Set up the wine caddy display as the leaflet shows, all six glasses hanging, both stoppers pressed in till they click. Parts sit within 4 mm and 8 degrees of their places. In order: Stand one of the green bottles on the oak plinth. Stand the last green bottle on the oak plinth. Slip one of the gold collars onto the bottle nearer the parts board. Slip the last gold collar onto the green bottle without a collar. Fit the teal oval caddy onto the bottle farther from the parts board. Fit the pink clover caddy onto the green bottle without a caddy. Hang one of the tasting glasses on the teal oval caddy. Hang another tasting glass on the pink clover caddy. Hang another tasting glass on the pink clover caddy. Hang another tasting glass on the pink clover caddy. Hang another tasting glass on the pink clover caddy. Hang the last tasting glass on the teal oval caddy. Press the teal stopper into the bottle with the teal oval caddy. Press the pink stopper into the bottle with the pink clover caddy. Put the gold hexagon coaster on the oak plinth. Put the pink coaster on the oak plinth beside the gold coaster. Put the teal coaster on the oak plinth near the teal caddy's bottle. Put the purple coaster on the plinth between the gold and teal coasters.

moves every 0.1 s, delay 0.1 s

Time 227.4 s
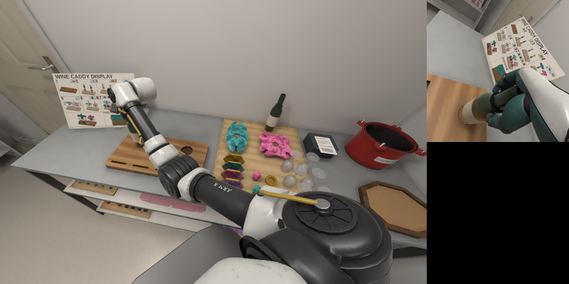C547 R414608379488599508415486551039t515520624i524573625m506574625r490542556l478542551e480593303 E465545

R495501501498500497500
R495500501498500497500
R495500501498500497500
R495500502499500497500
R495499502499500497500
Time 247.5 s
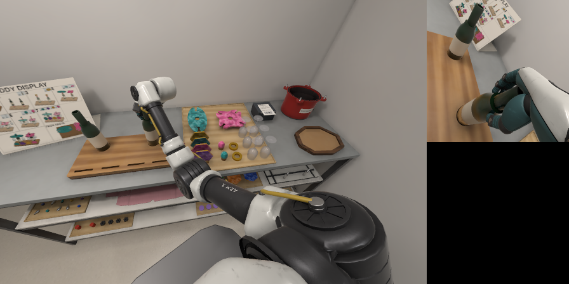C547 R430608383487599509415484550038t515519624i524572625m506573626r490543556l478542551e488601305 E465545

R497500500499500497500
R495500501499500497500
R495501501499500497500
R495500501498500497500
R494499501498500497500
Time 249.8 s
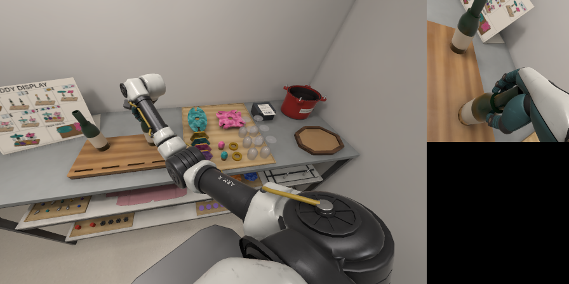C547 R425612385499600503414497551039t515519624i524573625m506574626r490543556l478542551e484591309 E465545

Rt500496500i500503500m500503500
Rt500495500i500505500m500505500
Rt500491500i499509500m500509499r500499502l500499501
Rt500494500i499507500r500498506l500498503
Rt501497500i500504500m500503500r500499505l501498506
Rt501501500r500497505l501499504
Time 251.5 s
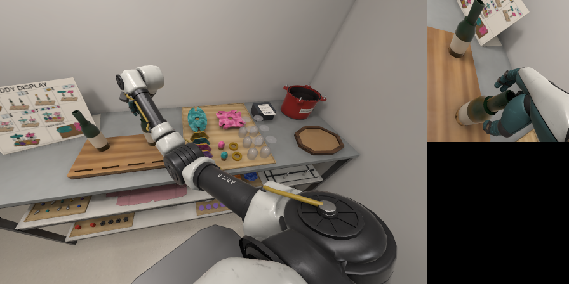C547 R425603385499600503414497551066t515507624i524588625m506588626r490540566l479539559e483588310 E465545

R502463498
R505464499500501500500
R515470500500503500500
R528476500501506500500
R541486501501507499500
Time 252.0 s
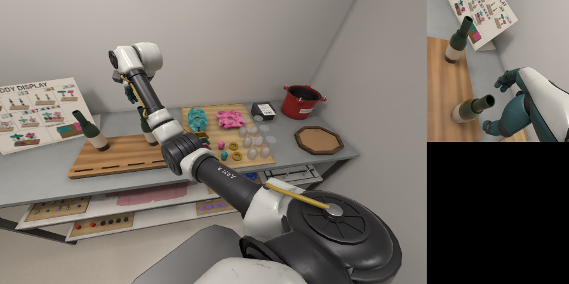C547 R429588386499600503415497553066t515507624i524588625m506588626r490540566l479539559e482581313 E465545

R549496501501508498500
R552507500501507498500
R553515499502506498500
R551521498501504498500
R551525498501504498500
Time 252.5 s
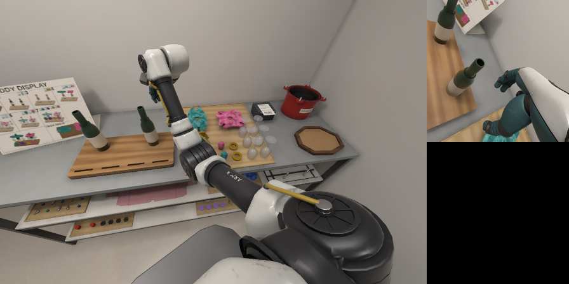C547 R453590386501600506422497563066t515507624i524588625m506588626r490540566l479539559e492593315 E465545

R549527498501503498500
R548528498501503498500
R548529498501503498500
R548529497501503498500
R548529497501504498500
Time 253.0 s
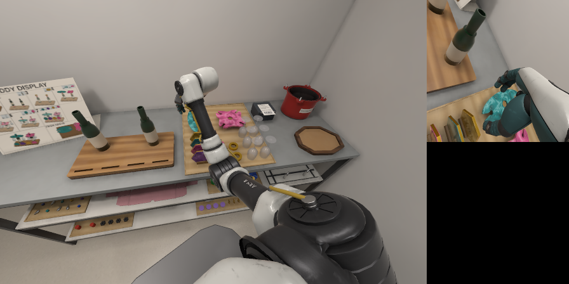C547 R478604386505600508426498567066t515507624i524588625m506588626r490540566l479539559e514609314 E465545

R548528497501505499500
R548529497501506498500
R547529497501506498500
R547529497501506498500
R547529497501506498500
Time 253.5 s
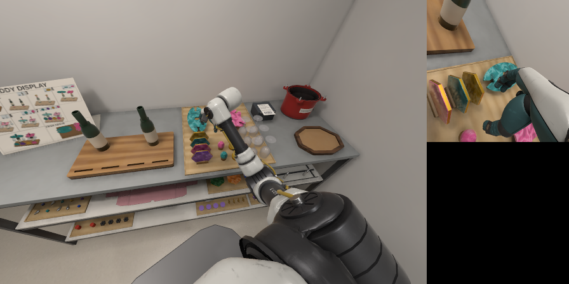C547 R504621385509599509433499574066t515507624i524588625m506588626r490540566l479539559e553617307 E465545

R546530496502505498500
R544530496502503498500
R540527495501501498500
R535523496
R528519497501500499500
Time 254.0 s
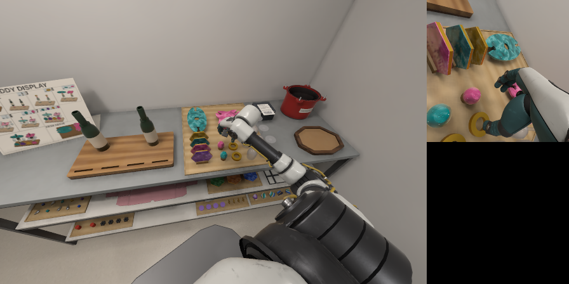C547 R524635383512599511437500577066t515507624i524588625m506588626r490540566l479539559e580608300 E465545

R522515497
R513509498
R506503499
hold
hold
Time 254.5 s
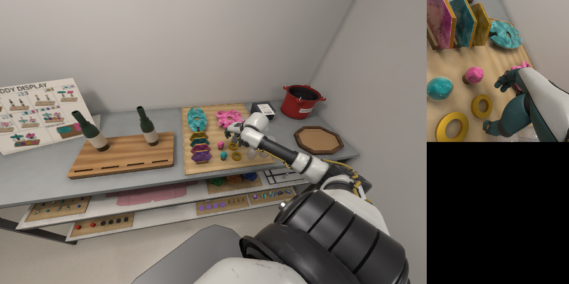C547 R532640382513598512437499577066t515507624i524588625m506588626r490540566l479539559e593595297 E465545

hold
hold
hold
R499499500
hold
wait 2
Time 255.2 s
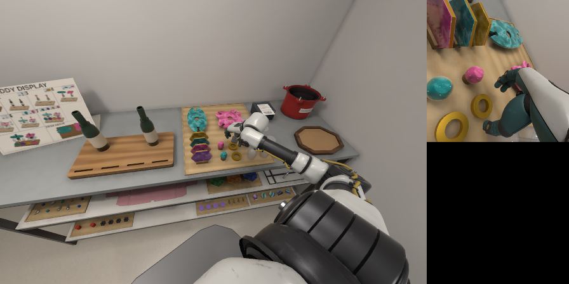C547 R532641383513598512437499577066t515507624i524588625m506588626r490540566l479539559e593596297 E465545

R499506499
R499513499
R499518499499501500500
R499517500
R499515499500500499500
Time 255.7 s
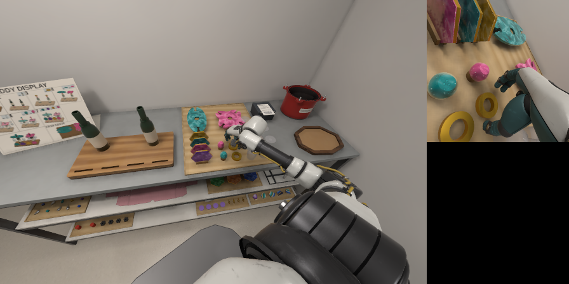C547 R532646383513599511437500578066t515507624i524588625m506588626r490540566l479539559e590601295 E465545

R499511499
R499505499
hold
hold
Rt500507500i500493500m500494500
Rt500513500i500487500m500488500
